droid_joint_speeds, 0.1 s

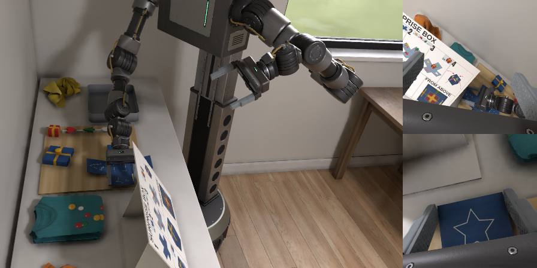R joints 34 -4 -69 45 -9 -7 -148, 564 133 34, 47 67 -57, 82 -58 0, 82. L joints -24 66 54 139 -60 -3 -63, 436 413 505, 81 -40 -42, -29 -91 31, 110. Torso joints 912. Base. Camera 1304 975 1040, -68 -48 -56, -65 75 14

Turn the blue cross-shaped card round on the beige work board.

[0.24, 0.08, -0.75, 0.04, 0.28, 0.05, 0.72, 0.28, 0.00, 0.01, 0.01, -0.01, 0.00, 0.01, 0.01, 0.00, -0.004, 0.000, 0.000, 0.00]
